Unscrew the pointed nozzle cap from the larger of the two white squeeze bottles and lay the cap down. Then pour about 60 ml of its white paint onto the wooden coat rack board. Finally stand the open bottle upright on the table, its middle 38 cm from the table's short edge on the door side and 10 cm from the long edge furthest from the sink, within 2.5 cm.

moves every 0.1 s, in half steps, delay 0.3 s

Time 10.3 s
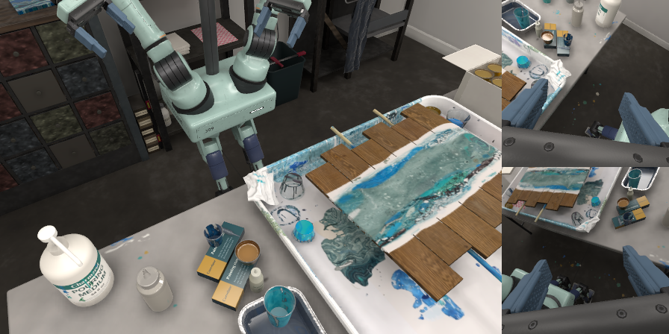C547 R418599449568568472452513413094e391589533 L511614472454565440419496559094e528584581

hold
R503502495 L500500500496504495500
R506504487499502502500 L500500500490512489500
R512508470497506505500 L500500500484524478500
R520514451497510508500 L500500500476536468500
R529522426495514511500 L500500500466550457500
R537532405494518513500 L501500498457560444500
R542540389492520516500 L501500498450570437500
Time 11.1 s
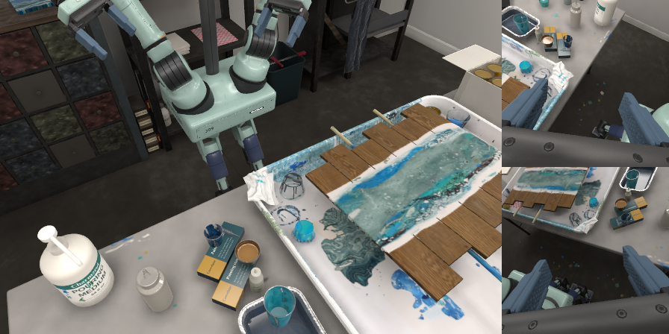C547 R419600447567568470450511414094e392588533 L511614472454565440424505565094e529584581

R543546381492522516500 L500500500448574433500
R544552376491522518500 L500500500447576430500
R540558374489522517500 L500500500445576429500
R539566376488520516500 L500500500445576429500
R536572378489520514500 L500500500445576429500
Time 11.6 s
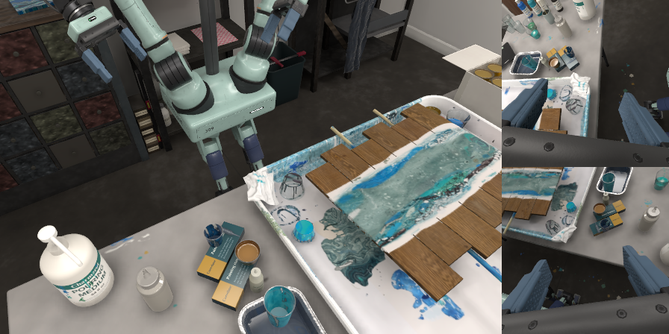C547 R427607427556573460440503420094e397584524 L511614472453565440467550580094e531585581

R533576381487518513500 L500500500447576430500
R531582385486518510500 L500500500447576430500
R529586388486516510500 L500500500447578430500e527512498
R526592393486516507500 L500500500445578429500
R524596396487516506500 L500500500444578431500
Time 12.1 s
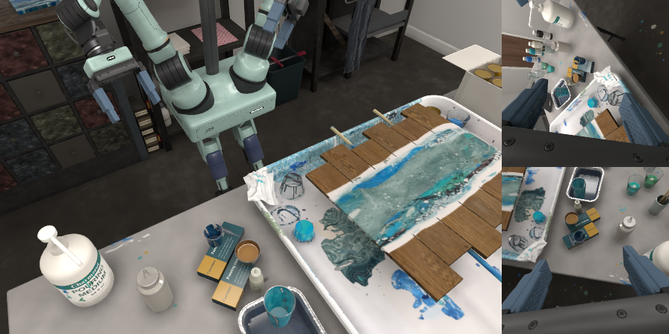C547 R434620403542575448430491429094e404580510 L511614472454566440536575555094e535586581

R523602401486516503500 L500500500444576431500
R521606404485516502500 L500500500445576429500
R519610410484516499500 L500500500445576429500
R515604422483514496500 L500500500451570435500
R511592435484514495500 L500500500457562444500
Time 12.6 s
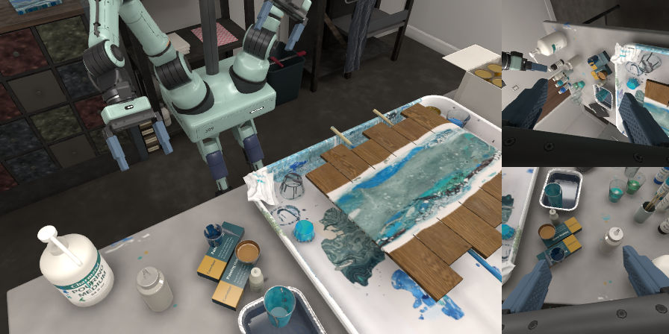C547 R439638382533571438424482438094e409581493 L511614472453565440583556497094e540589581

R506580447484514495500 L500500500464552453500
R505572456487512494500 L500500500468546458500
R503560466490510494500 L500500500472538466500
R499552476493510496500 L500500500478530472500
R497542482493510496500 L500500500482526476500
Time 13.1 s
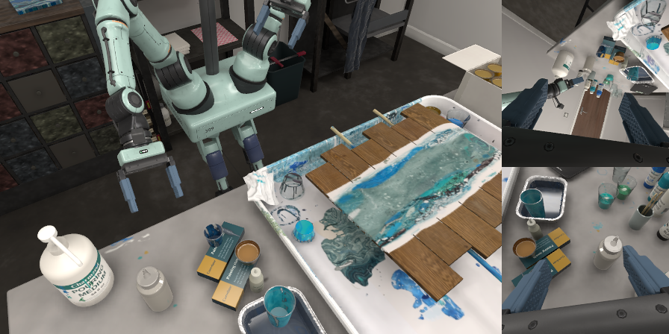C547 R442657368529563428418478447094e413586478 L511614472454566440584512448094e544591580

R496536483493508496500 L500500500484522480500
R497532482493508493500 L500500500484522480500
R500530481493506493500e443546471 L500500500484522480500
R500540478489510491500e431562463 L500500500480530473500
R494560472484516485500e412594448 L500500500469544459500e523514493
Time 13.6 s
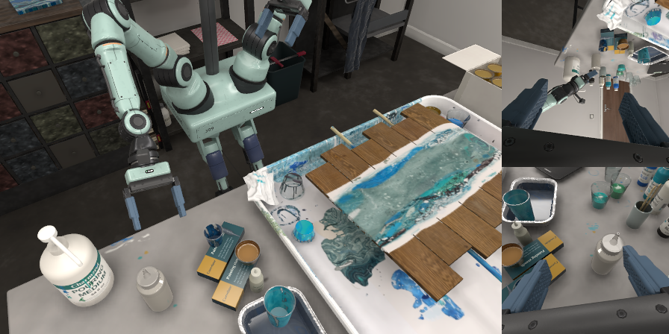C547 R442667364526559424414478454094e407592470 L511614472454565440572489432094e546592580

R486574470478524479500e400624441 L500500500457560444500
R479576470475530472500 L498500499451570435500
R473566476473532471500 L500500500446574432500
R468554484473532471500 L500500500446576432500
R465544492475530472500 L502500501448572433500
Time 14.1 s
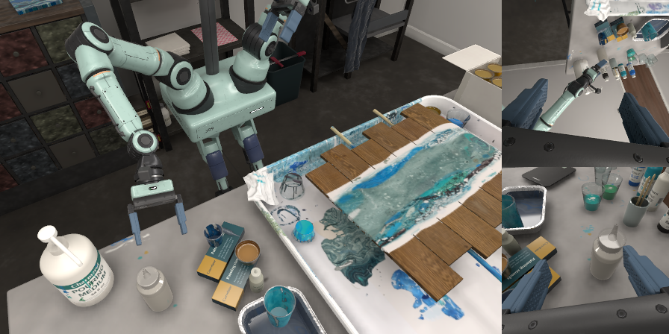C547 R441678359522550416408482465094e393606461 L511614472454566440545459420094e549594579

R466534497477528476500 L500500500453566439500
R469524499484524480500 L500500500461556449500
R478516500488518485500 L500502500470544462500
R486508500 L500500500480530473500
hold
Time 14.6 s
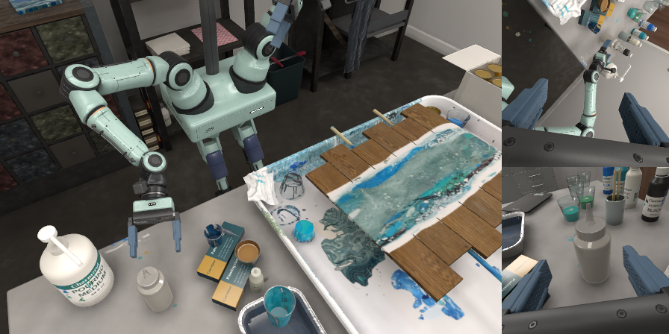C547 R435688356511532406401495486094e379631454 L511614472454565440481427435094e555598577

R497502501498502499500 L500500500494508491500
L500500500
hold
hold
hold
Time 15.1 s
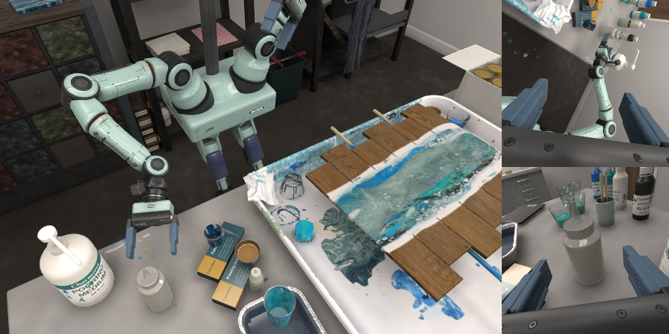C547 R432689356507528404400500493094e377637454 L511614472454566440459425449094e558600575

R499508497498500499500
R501516491
R502528482496500500500
R507536471496500500496
R506542457493500500500
R508544446493500500496
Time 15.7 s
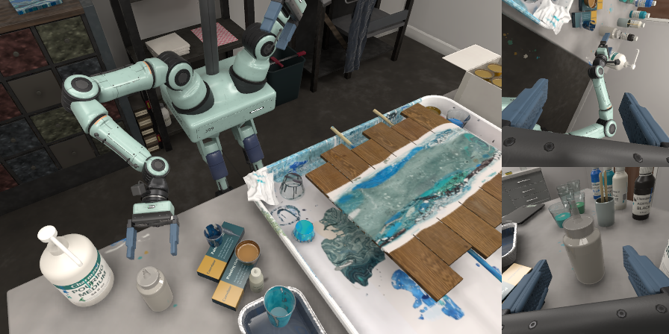C547 R433690356507527404400500493094e377639454 L511614472454566440459425449094e558600575

R507542438496500500496
R509536434496500500496
R508528436498500499496
R506520439500500500496
R504512450500500500496
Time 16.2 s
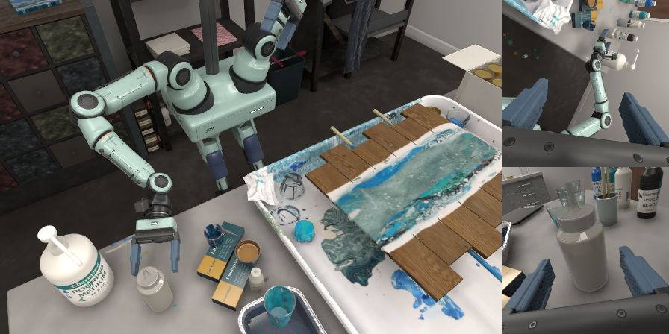C547 R434698347507523403400500493086e380650449 L511614472454566440459425449094e558600575

R502510461500500500496
R501506472500500500496
R500504481500500500497
R502502489
hold
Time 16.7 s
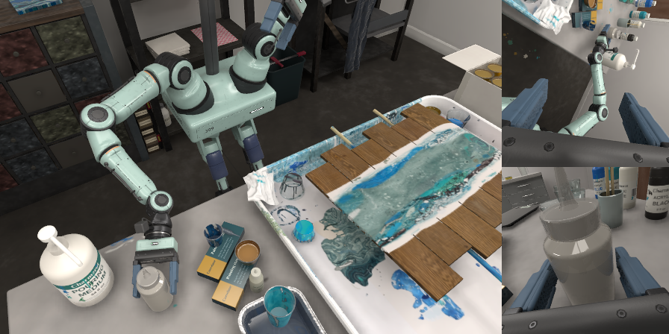C547 R435702336507522403400500493076e386656444 L511614472454566440459425449094e558600575

hold
R498500499500500500496
hold
R500500500500500500496
R500500500
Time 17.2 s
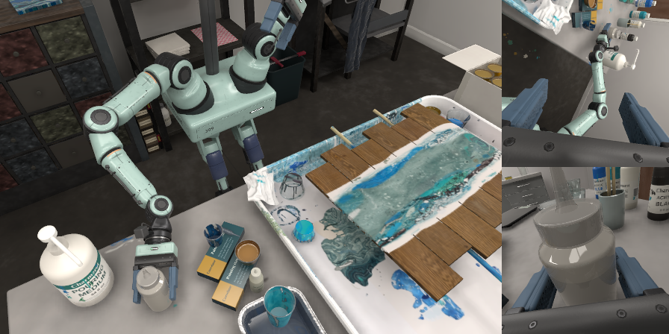C547 R435702334507522403400500493073e388657443 L511614472454566440459425449094e558600575

R500500500500500500496
hold
R500500500500500500496
R500494500
R500488500
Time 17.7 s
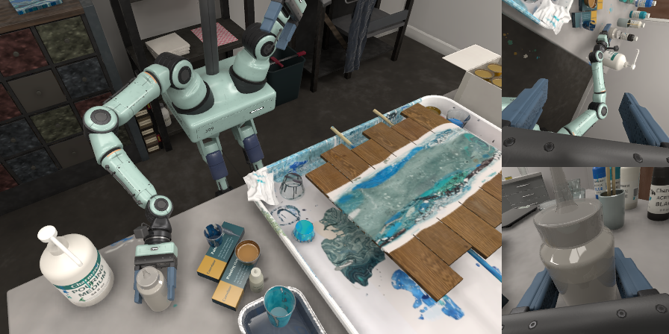C547 R435702334507522403400500493065e388658443 L511614472454566440459425449094e558600575

R500476500
R500462500
R500456500
R500454500
R500460500
R500468500
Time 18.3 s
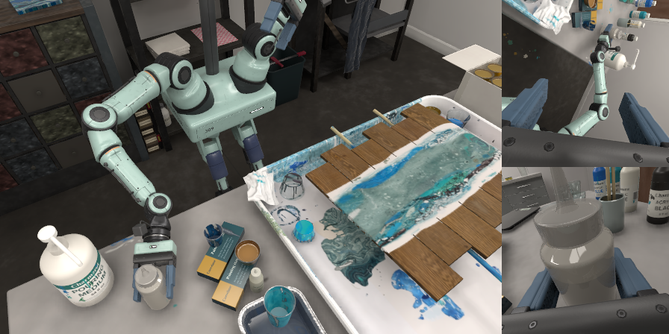C547 R435699334507523403400500493065e387655443 L511614472454566440459425449094e558600575

hold
hold
hold
hold
R502498508500498500500 L498498499499500497479
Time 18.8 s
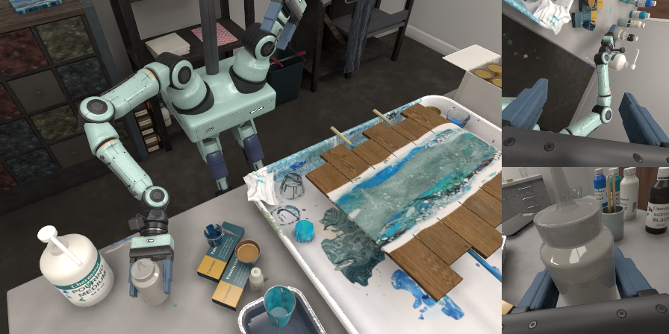C547 R435693334507523403400500493065e387650444 L511614472454566440459425449094e558600575

R503498518500494500500 L495496497499502494476
R501498536500486500500 L490492494499504487500
R502498553500478500500 L483490489497508479500
R502500575499470502500 L475486484496512469500
R506500594499464502500 L469484478496514462500
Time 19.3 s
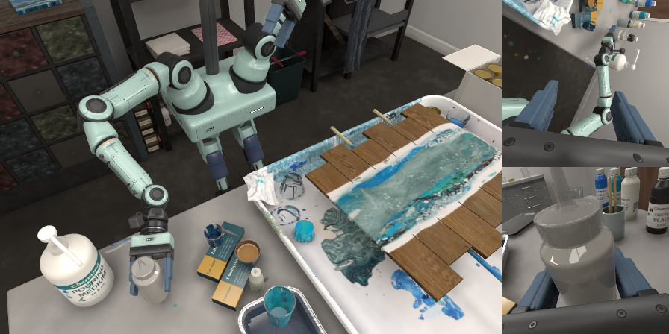C547 R435692335509523403400500491065e386649444 L511613472455566440457425449070e558599575

R513500610500458500500 L462484473496516457500
R519500622500454500500 L456488472498520456500
R528500627500452500500 L451494469500522455500
R535502631500450500500 L447500468500524455500
R541502633498450499500 L444506464504526457500
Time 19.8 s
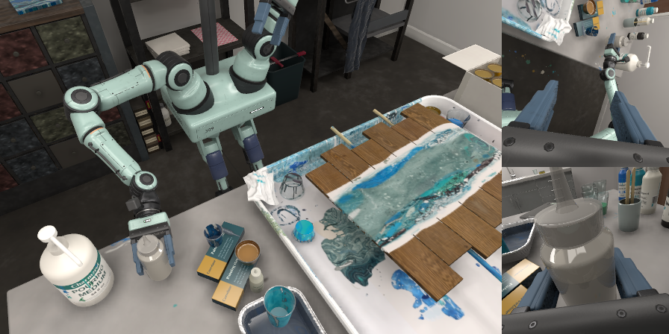C547 R436693351529523407405500470065e374648454 L506611468465574442438436455070e551593569

R542502634498450499500 L440512464505528458500
R544502635498450499500 L438520463507530459500
R542500634500450500500 L435528461509530460500
R544502635500450500500 L433536460510532462500
R543502637500450500500 L433544460513534465500
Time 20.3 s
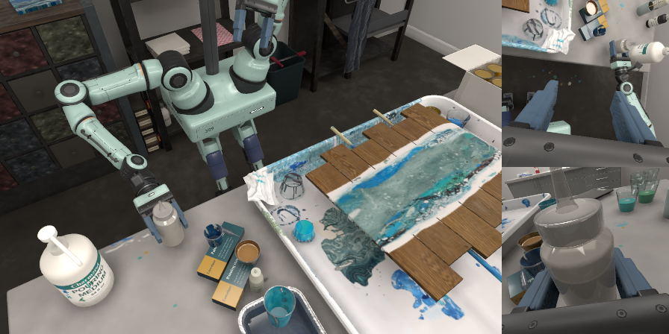C547 R443693377558523422420500441065e360652470 L495611461479583449415459467070e536583560

R543502637500450500500 L432552461514536466500
R540502637500450500500e482562569 L432560461517536470500e396498433
R540502637498450499500e488560563 L431568463518538471500
R539504639500450500500e494558558 L433574464521538475500
R537502635500450500500e496544547 L432580466521540478500
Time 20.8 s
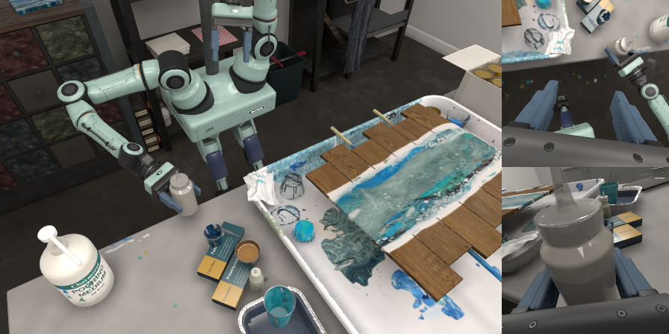C547 R451694403580523445443500418065e353662486 L482619453491591459402484486070e515578548

R537502628500452500500 L435586468524540482500
R532502613501458498500 L438592470527540484500e446534411
R527500596501466498500 L438596474528540487500e463542405
R518500571501474498500 L442600479528540490500e480548402
R514500549500482500500 L447600483528538494500e497554401
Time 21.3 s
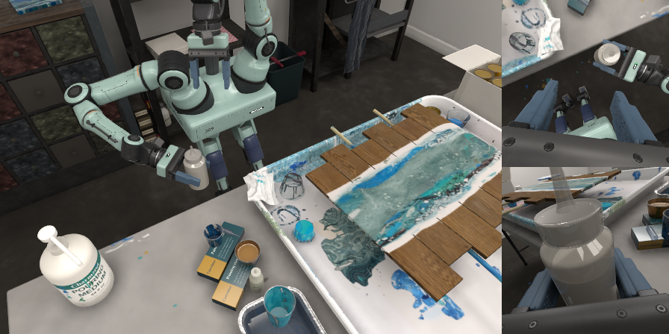C547 R459695429594523474473500404065e351672497 L469634447498597474401501512070e497580533

R509500530 L454590487525534497500e510554407
R505498515 L462574490522528500500e515552417
L473554494516522501500e515542436
L483538496512514500500e512532455
L489522498e509520475
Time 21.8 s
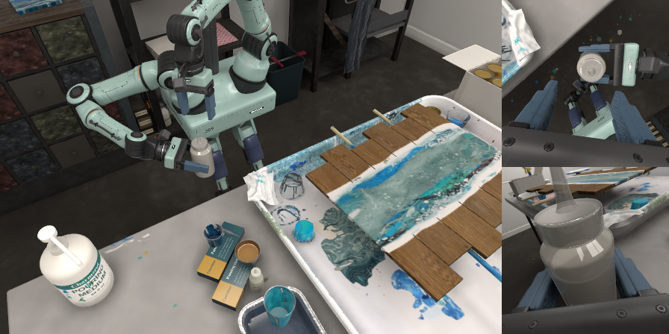C547 R462695441597523488487500401065e351674499 L458653443500600493407502537070e493590515

hold
hold
hold
L499500502
hold
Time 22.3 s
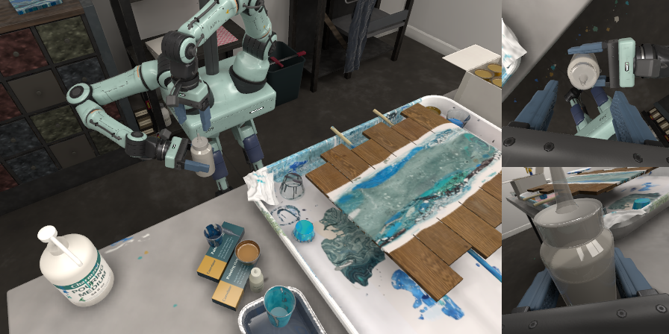C547 R462695441597523488488500401065e351674500 L455659442500600500410500544070e495596506

L499500502500502500500
L500502500500504500500
L500506500500508500497e512504493
L502512501500514500500e525512483
L502520501500520500497e538520474
L504528500500528500500e553532462
L503534502500536500497e562544452
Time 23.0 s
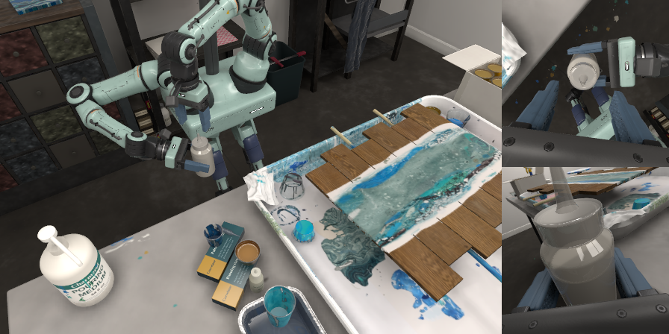C547 R462695441597523488488500401065e351674500 L455660442500600500412500547067e495596505

L502538501500540500500e571562441
L503538499500542500495e573578435
L503540499500540500500e565590435
L503540499499536502500e558596440
L501542498499530502500e546588451
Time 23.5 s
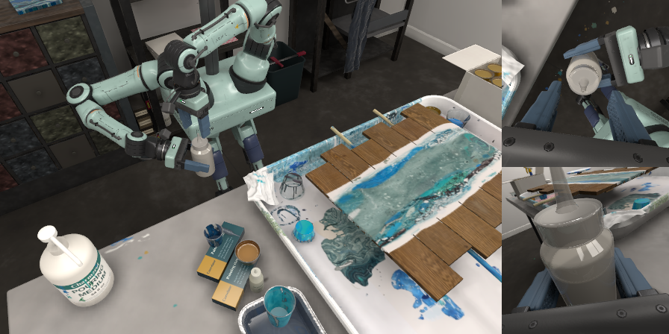C547 R462695441597523488488500401065e351674500 L455666443500600501424500564057e505602498

L501540498499522502500e534576462
L501538498499514502500e521554475
L500534500e512536484
L500528500
L499520502
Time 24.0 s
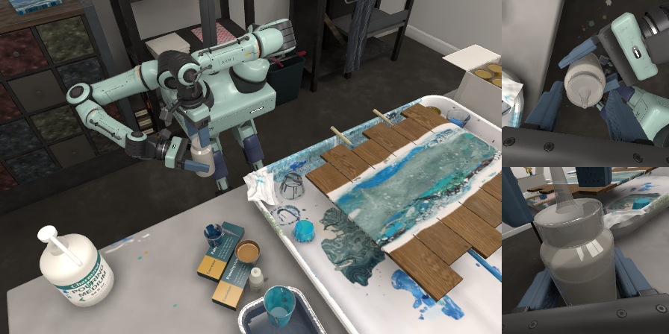C547 R462695441597523488488500401065e351674500 L456674442500600500439500579057e516619487

hold
L500506500
hold
L500500500500500500496
L500500500
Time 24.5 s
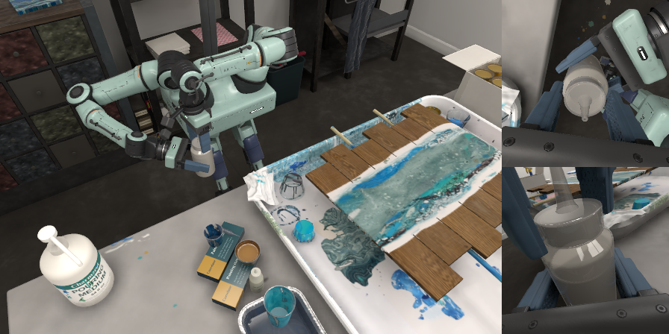C547 R462695441597523488488500401065e351674500 L456679442500600500441500581057e518624485

L500500500500500500496
hold
L500500500500500500496
hold
L500500500500500500496
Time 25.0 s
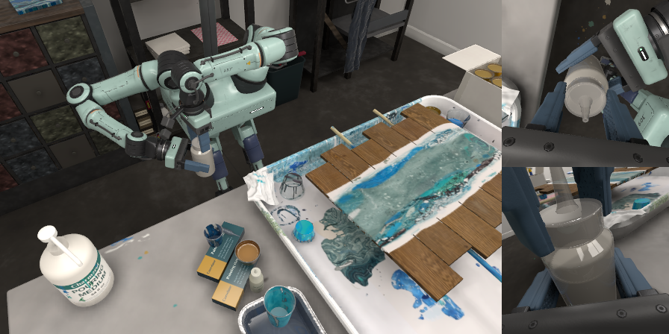C547 R462695441597523488488500401065e351674500 L456679442500600500441500581049e518624485

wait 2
L500500500500480500500
L500500500500456500500
L500500500500418500500
L500498500500384500500
L500498500500362500500e492478509
R500500500500504500500 L499498502501354498500
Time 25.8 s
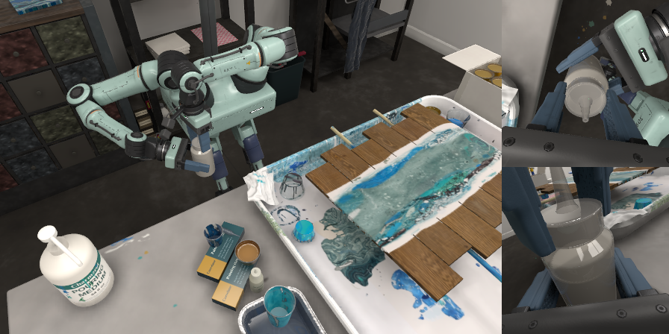C547 R462695442597523489489500401065e351674499 L456679442500600500436500577049e517624485

L500498500501352498500
L500498500501352498500
L500498500501350498500
L500498500501350498500e489474514
L502498501501350498500
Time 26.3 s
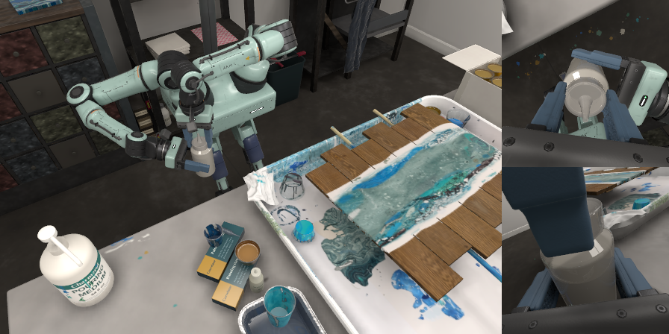C547 R462695441597523488487500401065e351674500 L456679442500600500400500501049e516619487

L502498501501350498500
L502498501501350498500
L500498500501350498500
L500498500501350498500e482478513
L500498500501350498500
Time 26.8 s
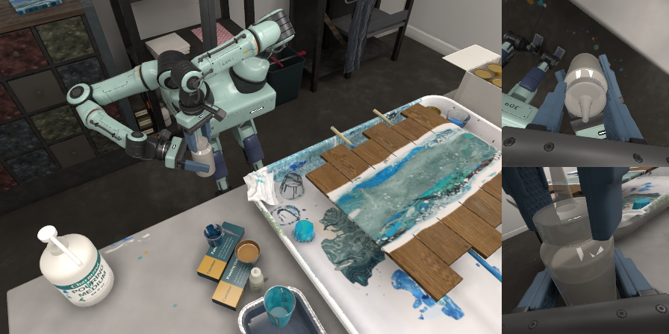C547 R462695441597523488487500401065e351674500 L456679442499600500446500416049e514614490

L502498501501352498500
L502498501501352498500
L501498503503352499500
L501498503503350499500
L500498500503350499500
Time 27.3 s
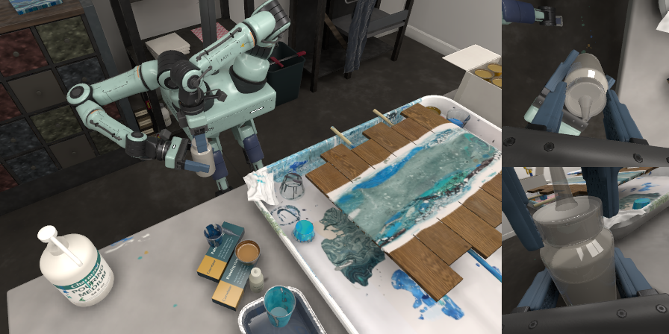C547 R462695441597523488487500401065e351674500 L456678442499600499542500409049e510609493

L500496500503350499500e477484514
L500496500503350499500
L499496502500350500500
L501498503500350500500
L499498502500352500500
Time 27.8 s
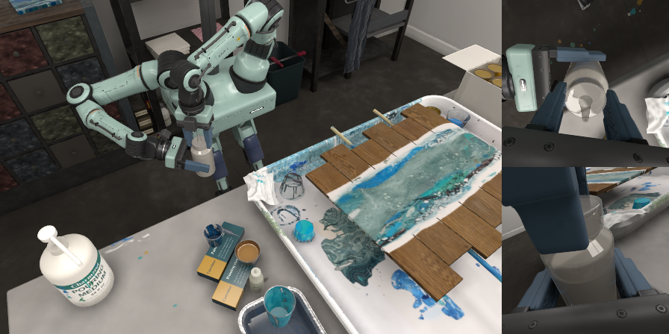C547 R462695442597523488487500401065e351674500 L456678442500600500599500487049e506604496

L499498502502352501500
L500496500502352501500
L500496500502350501500
L500496500500350500500e474488514
L499496502500350500500
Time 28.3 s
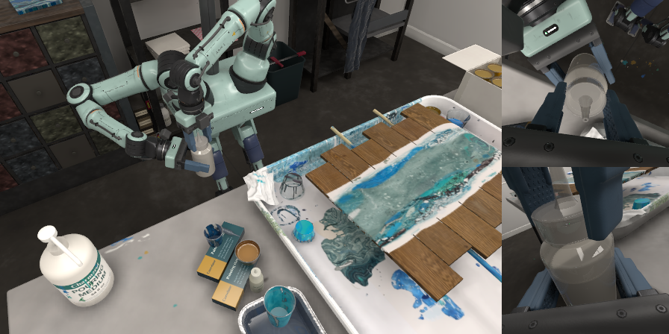C547 R462695441597523488487500401065e351674500 L456678442500600500564500577049e501601499

L499498502500354500500
R500500500 L500498500500366500500
L500496500500386500500e465490518
L500492500500422500500
L500488500e474492514
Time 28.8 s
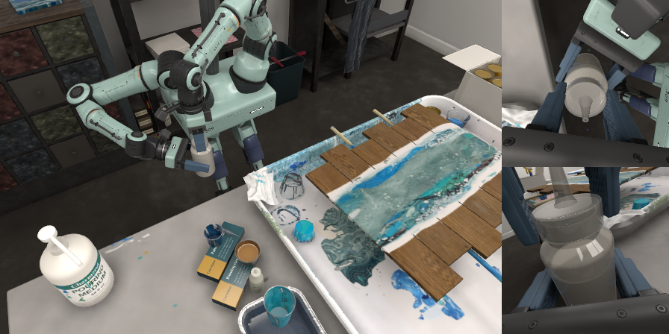C547 R462695441597523488487500401065e351674500 L456678442500600500469500595049e495598503

Le485496509
hold
hold
hold
R500498500500498500500
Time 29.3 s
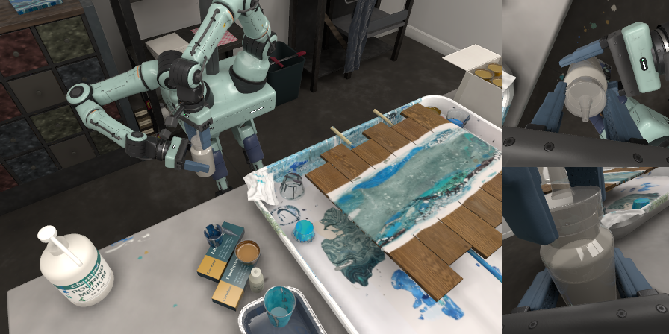C547 R462695441597523488487500401065e351674500 L456677442500600500426500567049e490596506

hold
hold
hold
L500494500
L501488498e491498506
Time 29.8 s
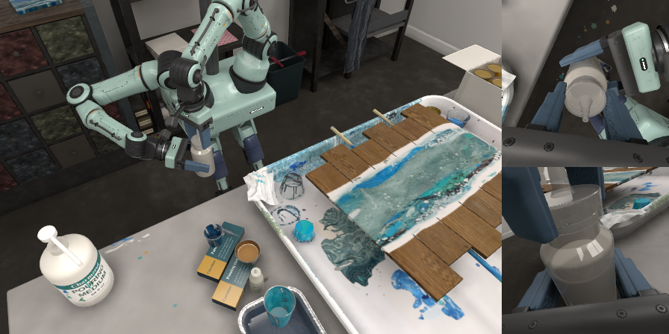C547 R462695441597523488488500401065e351674499 L456676442500600500425500567049e490596506

L503478495e487498506
L506472487e489500502
L512470470
L521474452
L534490429
L539508413
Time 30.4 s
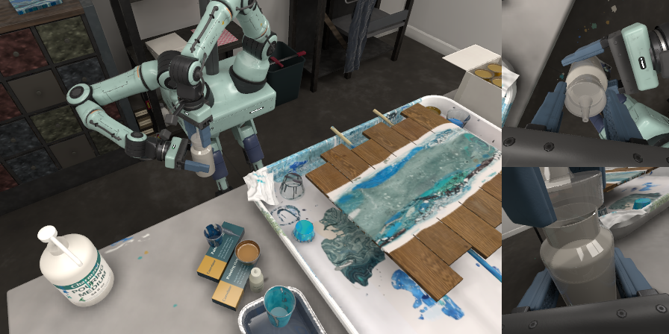C547 R462695441597523488488500401065e351674499 L456674442500600500425500567049e488596507

L543534404500502500500
L544556402500504500500
L541580410
L536598421500504500500
L530612438
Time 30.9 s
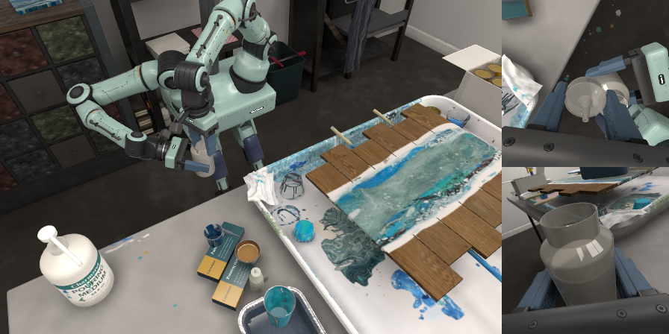C547 R462695441597523488488500401065e351674499 L462672428500600500426500567049e488605498

L523620453498504499500
L515618469
L509612482
L504596491
L502582497
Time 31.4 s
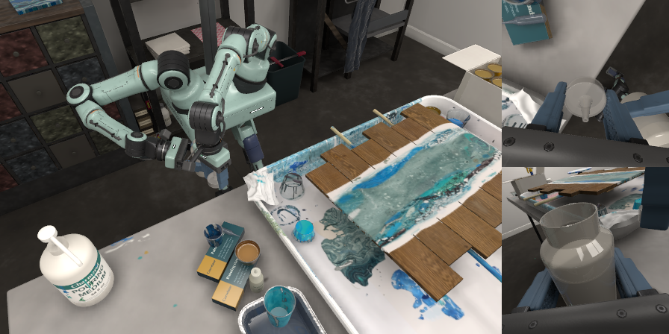C547 R462695441597523488488500401065e351674499 L469691413500600501427499569049e488624485

L500562500
L499544502
L499528502
L500518500500500500519
hold
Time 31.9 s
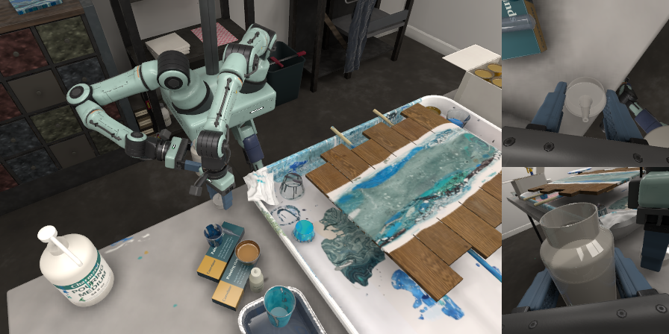C547 R462695441597523488488500401065e351674499 L470710411500600500428500569049e488633482

hold
hold
hold
hold
L500492500
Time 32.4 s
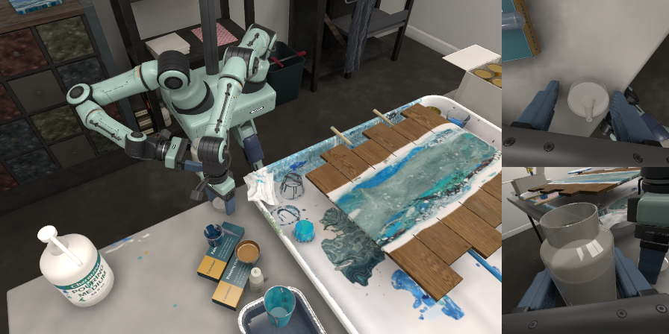C547 R462695441597523488488500401065e351674499 L470714411500600500428500569068e488635481

L500480500
L500460500
L500440500
L500416500
L500398500
L500384500
L505378503
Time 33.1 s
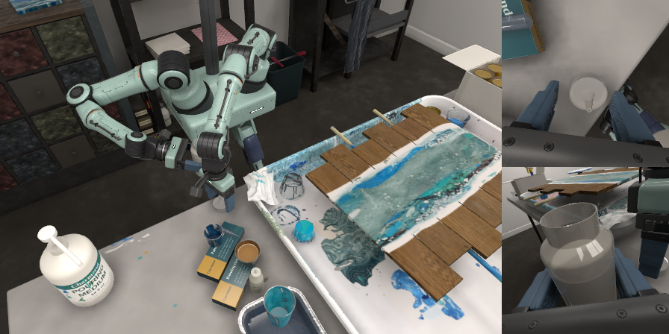C547 R462695441597523488488500401065e351674499 L470709411500600500428500569068e488633482

L514384511499502497500
R500498500 L530398519496504495500
R503492495 L551418532494508491500
R510486488501502498500 L572436546491510487500
R523472472501504498500 L593456559489512484500
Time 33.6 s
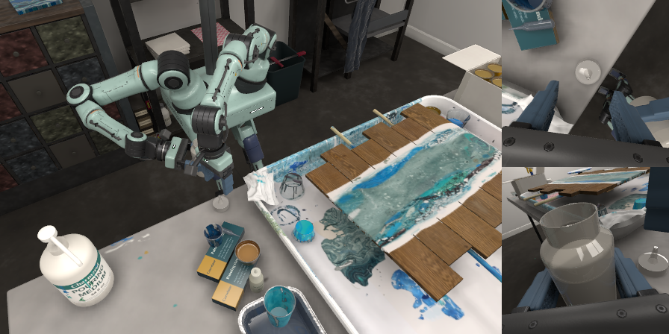C547 R462695441597523488488500401065e351674499 L470687411501600500428501569068e488626484

R534460458500508500500 L608470569489514481500
R549444439500510500500 L618480576487516480500
R564432427500512500500 L623486579486516477500e561406594
R576424418498514499500 L625488580486516477500
R585420416498516499500 L622488580486516477500
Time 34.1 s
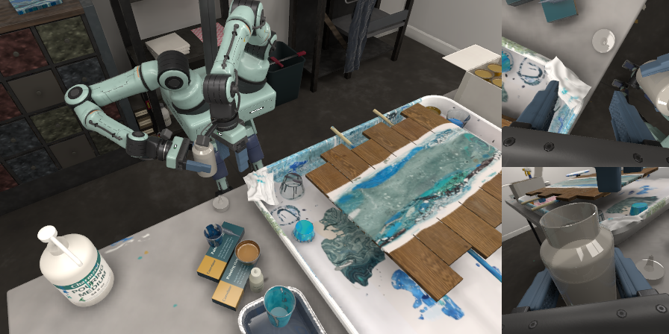C547 R465691438597522487486500401065e352671494 L484675420509599493433511574068e495605496

R595424418498516499500 L622486580486516477500
R603430421500518500500 L620486579485518479500
R611442424500518500500 L622486580487516480500
R619454426500520500500 L623486579487516480500
R624468432498520499500e631398403 L623486579488516478500
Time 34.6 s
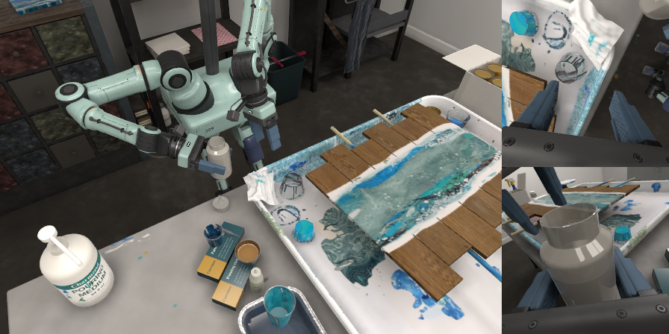C547 R479678423595523478478500403065e359655472 L508672435523596481445528578068e506588515

R631480437498522499500 L621486578486518477500
R634490443498522499500 L618486578486518477500
R636494447497522501500 L618486578485516479500
R638496451496520502500 L618484578485516479500
R639496454492520505500 L620484577485516479500
